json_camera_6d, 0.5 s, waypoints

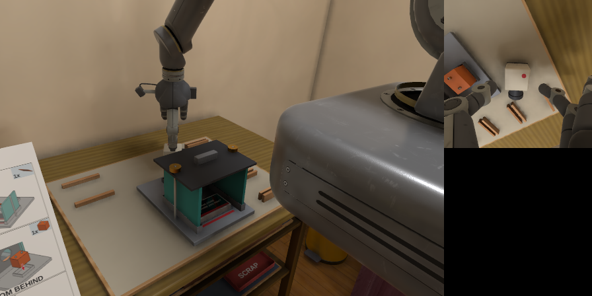R -147 -38 935, -7 87 48, -11 -49 87, 77, tips 0 -51 175, 30 122 159, 0 49 178, -30 122 159. Base. Camera 504, 7 -89 -45
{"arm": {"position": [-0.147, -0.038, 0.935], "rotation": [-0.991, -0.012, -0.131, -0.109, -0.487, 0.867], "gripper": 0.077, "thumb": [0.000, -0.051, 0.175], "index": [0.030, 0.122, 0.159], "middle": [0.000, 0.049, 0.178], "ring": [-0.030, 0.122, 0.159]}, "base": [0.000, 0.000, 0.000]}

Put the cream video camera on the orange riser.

{"arm": {"position": [-0.149, 0.000, 0.955], "rotation": [-0.992, -0.014, -0.123, -0.100, -0.485, 0.869], "gripper": 0.060, "thumb": [0.000, -0.043, 0.175], "index": [0.030, 0.125, 0.156], "middle": [0.000, 0.040, 0.178], "ring": [-0.030, 0.125, 0.157]}, "base": [0.000, 0.000, 0.000]}
